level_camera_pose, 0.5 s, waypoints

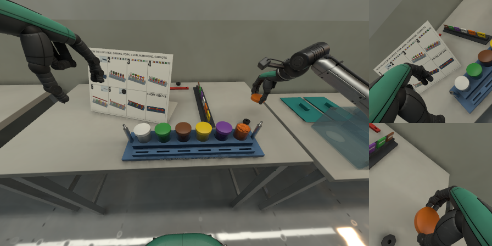R 329 293 475, 1 100 2, 4 -2 100, 51, tips 15 12 125, 24 76 125, 6 78 125, -10 42 56, -22 42 51. L -214 122 239, -1 100 0, -23 0 -97, 70, tips 14 -4 124, 23 -89 125, 6 -89 125, -10 -40 66, -21 -39 60. Base. Head -2 34. Camera 412, 0 69 72, 100 -1 0
R582573369501600502504498600051t500500500i500500500m500500500r500500500l500500500 L446531310499600500477500403070t500500500i500500500m500500500r500500500l500500500 B500500500 E500500

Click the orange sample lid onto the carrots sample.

R561568338500600502477498597036t502527495i499486497m500485496r500500501l501500500 Lt500501500r500500499 E501499
